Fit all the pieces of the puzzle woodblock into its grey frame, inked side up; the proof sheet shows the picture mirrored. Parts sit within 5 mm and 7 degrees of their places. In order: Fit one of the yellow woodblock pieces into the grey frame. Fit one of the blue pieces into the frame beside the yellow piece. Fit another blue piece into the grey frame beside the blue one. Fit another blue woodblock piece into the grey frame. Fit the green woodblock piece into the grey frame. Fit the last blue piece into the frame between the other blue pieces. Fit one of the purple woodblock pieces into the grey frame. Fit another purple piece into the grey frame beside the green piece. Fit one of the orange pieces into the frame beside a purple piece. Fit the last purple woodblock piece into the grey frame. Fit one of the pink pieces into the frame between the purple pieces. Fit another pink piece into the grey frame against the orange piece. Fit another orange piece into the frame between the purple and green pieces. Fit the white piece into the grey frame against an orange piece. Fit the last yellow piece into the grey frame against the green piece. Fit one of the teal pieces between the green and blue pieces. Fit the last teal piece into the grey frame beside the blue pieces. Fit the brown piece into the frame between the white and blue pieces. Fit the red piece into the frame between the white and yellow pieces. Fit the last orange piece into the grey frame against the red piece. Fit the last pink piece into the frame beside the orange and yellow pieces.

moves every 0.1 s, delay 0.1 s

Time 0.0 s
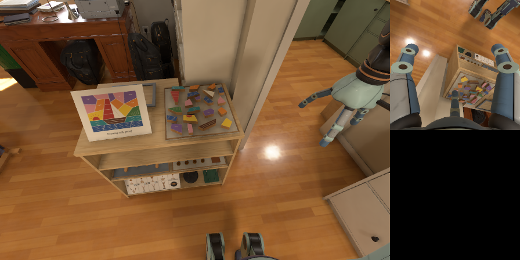C553 R595592328501600501400501499142t500418647i571541647m429541647e555509253

hold
R500498500
R500492500e500493500
R500484500e500484500
R500478501e500479500
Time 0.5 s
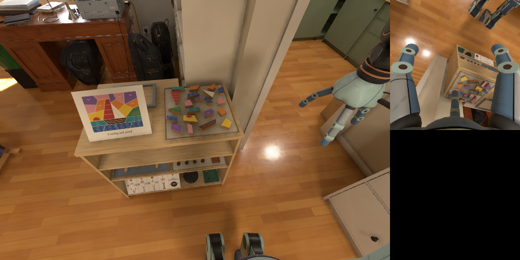C553 R595591328501600501400501499142t500418647i571541647m429541647e555510254

R500474501e500479499
R500476501e500479499
R500477500e500478499
R500479501e500477500
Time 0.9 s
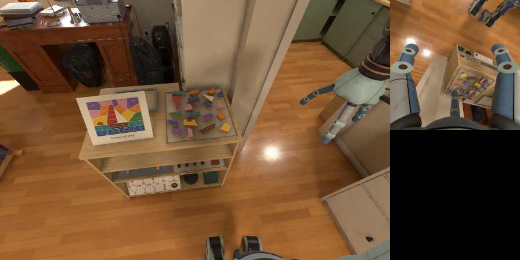C553 R595589329501600501400501499142t500418647i571541647m429541647e555510254

R500478501501500500500e500476500
R500479501e501476500
R500480500e501476500
R500480500e501476501
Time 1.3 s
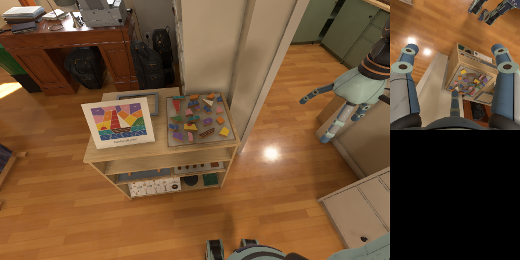C553 R595589329501600502400501499142t500418647i571541647m429541647e555510254

R500483500e502476501
R500489499499500500500e503477503
Re502486502
R500501499
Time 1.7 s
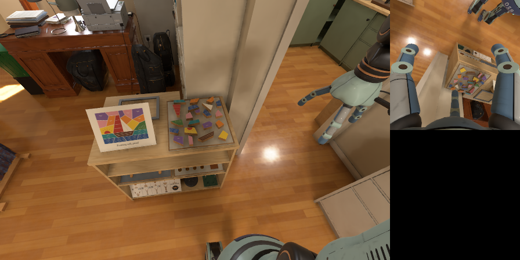C553 R595592330500600502400500500142t500418647i571541647m429541647e556509255

hold
hold
R500497500500500500500
hold
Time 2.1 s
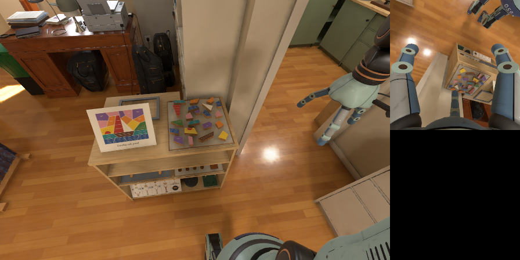C553 R595593330501600501400501499142t500418647i571541647m429541647e556508256

B505501501
B515504504
B527507508
B538510511
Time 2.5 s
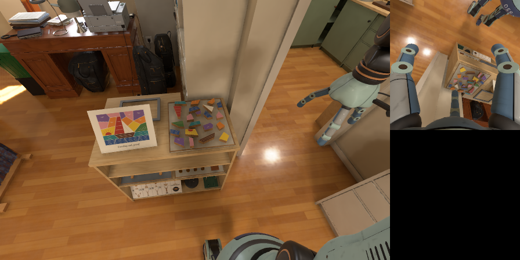C553 R595593330500600501400500499142t500418647i571541647m429541647e556508256

B548512513
B556515516
B559516517
B561516517
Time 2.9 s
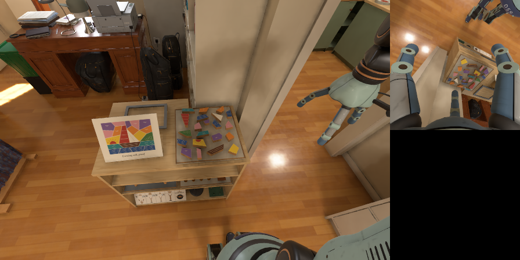C553 R595593330500600501400500499142t500418647i571541647m429541647e557508252

B560516517
B557515517
B551514515
B544512513
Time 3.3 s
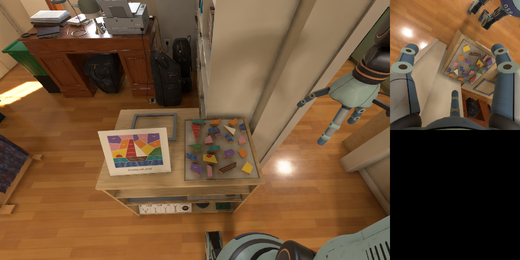C553 R595593329501600500400501499142t500418647i571541647m429541647e557507252

B535509510
B523506506
B511503503
hold
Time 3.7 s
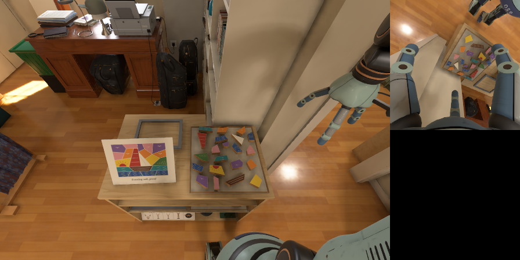C553 R595593329501600500400501499142t500418647i571541647m429541647e557508254

hold
hold
hold
hold
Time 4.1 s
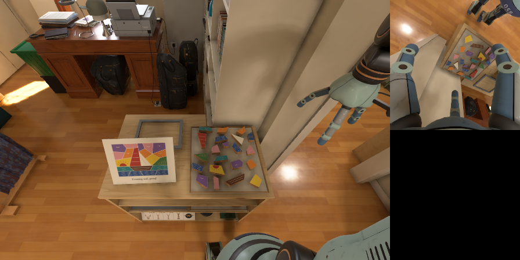C553 R595593330500600501400500499142t500418647i571541647m429541647e556508256

hold
hold
R490500500500494500500t500508500i493496500m507496500
R477500501500488500500t500512500i490494500m510494500
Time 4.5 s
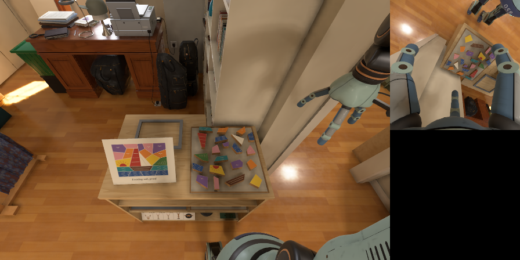C553 R595593330500600501400500498142t500418647i571541647m429541647e556508256

R465499502500481500500t500511500i490494500m510494500
R456499502500475500500t500509499i491495499m509495499
R447500503500471501500t500506500i491495500m509495500
R440500503500467501500t500505500i490495500m510495500
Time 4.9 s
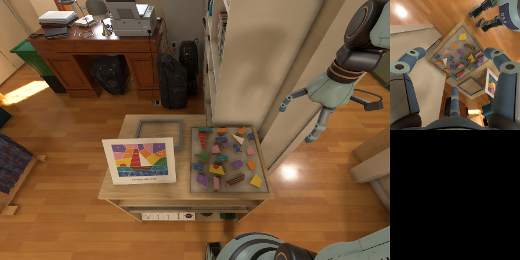C553 R578593331501600501406501467118t500432647i558533647m442533647e553507252

R437501503500465501500t500505500i490494500m510494500
R438505503500466501500t500507500i490494500m510494500
R442518503499468501500t500508500i490494500m510494500
R448532503499471501500t500508500i490494500m510494500
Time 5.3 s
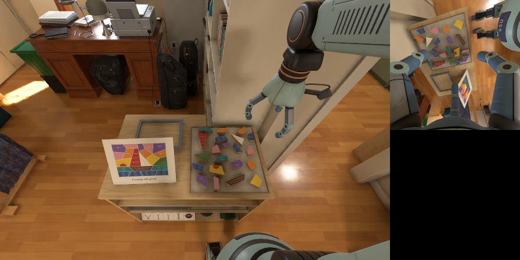C553 R551595332501600500434501425096t500439647i546527647m454527647e551506249

R458545502500477502500t500508500i490494500m510494500
R468553501500482502500t500508500i496498500m504498500
R477558501500487501500t500509500i495497500m505497500
R482561501501490501500t500511500
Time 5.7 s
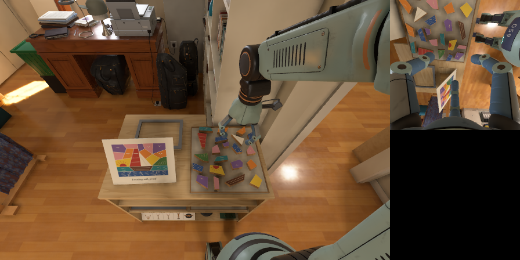C553 R534615333501600499461500408076t500449647i537522647m463522647e549508259

R486563500501493501500t500502499i496498499m504498499
R489563500501494501500t500510498i485491496m515491496
R492562500501496501500t500503499i496498499m504498499
R495562500501497501500t500514498i486492496m514492496
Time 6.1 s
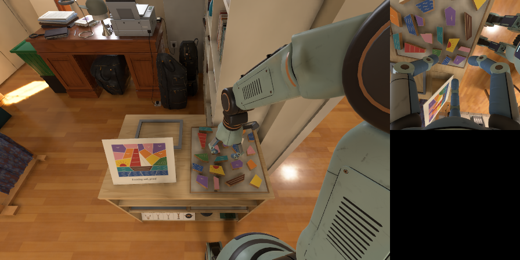C553 R528642334500600500472500404056t500458646i529517645m471517645e544514276

R497559500t500501501i507504502m493504502
R498554500501499500500
R499545499
R500537499
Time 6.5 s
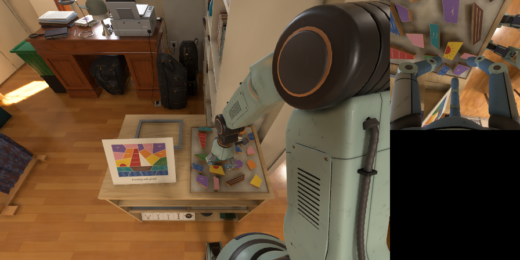C553 R527664334500600500475500403054t500463646i529517646m471517646e538525294

R500528500
R500521500
R500512500
R500504500
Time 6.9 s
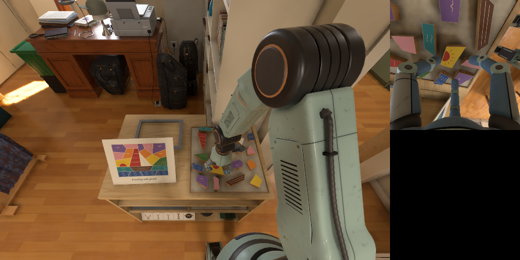C553 R527678333500600500475500403062t500461646i534519647m466519647e536534303

hold
hold
R500509501
R500517501
R499521501
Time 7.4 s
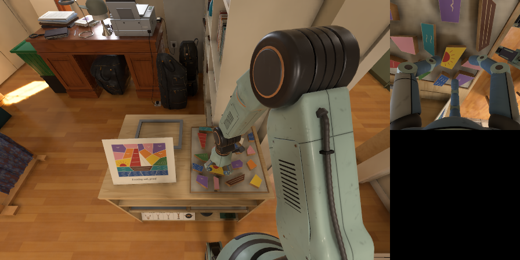C553 R527680334500600501475501403062t500461646i534519647m466519647e535536305

R499520501
R499517500
R500513500
R500509500
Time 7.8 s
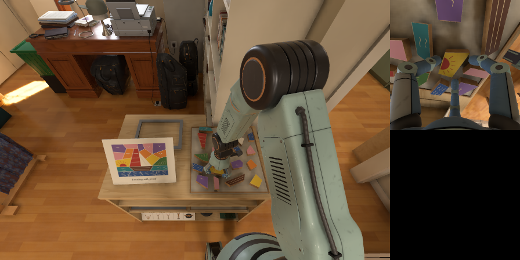C553 R526688334500600500475500403062t500461646i534519647m466519647e534543310

R500506500
R500503500
hold
hold
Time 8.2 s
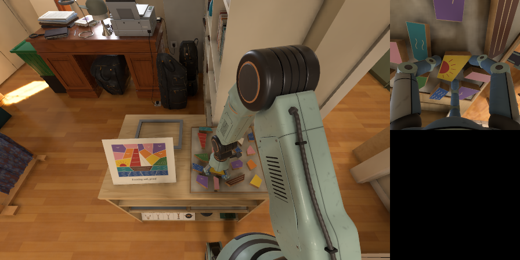C553 R526691334500600500475500403062t500461646i534519647m466519647e533545312

Rt500504500i496497500m504497500
hold
Rt500504500i496497500m504498500
Rt500499500i495497500m500500499
Rm499500500
Ri498499500m499500500
